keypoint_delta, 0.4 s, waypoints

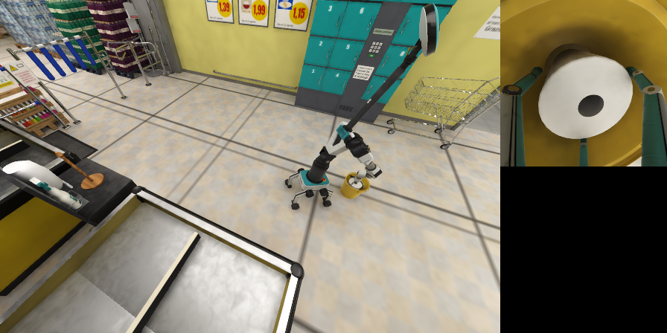R 1331 1793 1188, 24 96 13, 87 -27 42, 175, tips 0 -96 200, 84 49 200, -83 48 200. Base. Camera 1980, 0 77 64, 100 0 0

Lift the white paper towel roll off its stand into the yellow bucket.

R498480498t500500500i500500500m500500500 B500500500
